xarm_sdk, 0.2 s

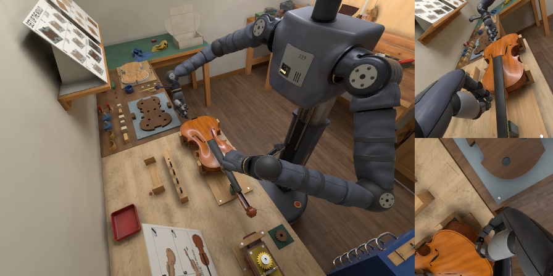R 457 -356 910, -14 94 -30, 22 -27 -94, 3, tips 15 34 125, 16 59 126, 7 45 63, -10 43 56, -22 41 51. L 432 114 981, 0 -21 -98, -30 93 -20, 0, tips 15 -42 124, 24 -50 125, 6 -50 125, -10 -41 60, -22 -40 55. Base. Camera 679 466 1610, -27 -63 -73, -89 44 -6
right.set_servo_cartesian([457.2, -355.9, 909.8, -107.8, -9.7, 11.7])
right.set_gripper_position(26)
right.move_thumb(14.6, 34.1, 124.6)
right.move_index(15.6, 58.9, 126.0)
right.move_middle(6.6, 45.2, 62.7)
right.move_ring(-10.4, 43.1, 55.7)
right.move_little(-22.0, 41.4, 50.8)
left.set_servo_cartesian([432.4, 114.2, 980.8, -168.5, -3.9, -162.7])
left.set_gripper_position(0)
left.move_thumb(15.1, -41.6, 124.0)
left.move_index(23.7, -50.1, 125.2)
left.move_middle(6.0, -49.9, 124.8)
left.move_ring(-9.7, -41.2, 60.3)
left.move_little(-21.6, -40.1, 54.6)
base.move(0.0, 0.0, 0.0)

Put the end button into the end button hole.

right.set_servo_cartesian([427.0, -358.0, 891.2, -98.1, -2.9, 2.1])
right.set_gripper_position(0)
right.move_thumb(17.5, 48.1, 119.6)
right.move_index(17.6, 46.1, 121.2)
right.move_ring(-10.7, 43.4, 55.6)
right.move_little(-21.5, 41.4, 50.7)
left.set_servo_cartesian([432.6, 114.5, 980.6, -168.5, -3.9, -162.7])
left.move_thumb(15.1, -43.8, 123.2)
left.move_index(22.8, -47.8, 125.3)
left.move_middle(5.9, -48.1, 124.5)
left.move_ring(-9.8, -41.3, 60.2)
left.move_little(-21.3, -40.1, 54.6)
